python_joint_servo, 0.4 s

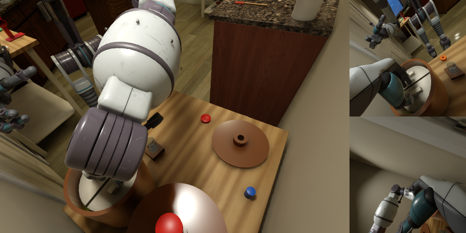R joints -30 13 18 138 88 -22 41, 411 -247 374, 56 80 21, 83 -54 -15, 119, tips 21 -14 152, 30 130 154, 6 130 155. L joints 78 -2 -82 50 106 -91 -116, 653 -208 206, 8 -14 -99, 96 29 3, 29, tips 22 -33 153, 34 -83 155, 10 -83 154. Torso joints 568. Base. Camera 916 -162 628, -52 36 -77, 67 74 -11
right.servo_j([-0.518, 0.233, 0.310, 2.415, 1.538, -0.383, 0.718])
right.gripper.move(0.119)
right.move_thumb(0.021, -0.014, 0.152)
right.move_index(0.030, 0.130, 0.154)
right.move_middle(0.006, 0.130, 0.155)
left.servo_j([1.359, -0.034, -1.436, 0.875, 1.846, -1.580, -2.025])
left.gripper.move(0.029)
left.move_thumb(0.022, -0.033, 0.153)
left.move_index(0.034, -0.083, 0.155)
left.move_middle(0.010, -0.083, 0.154)
torso.move(0.568)
base.move(0.000, 0.000, 0.000)

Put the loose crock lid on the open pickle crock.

right.servo_j([-0.518, 0.233, 0.310, 2.414, 1.536, -0.383, 0.720])
left.servo_j([1.423, -0.010, -1.420, 0.942, 1.895, -1.617, -1.959])
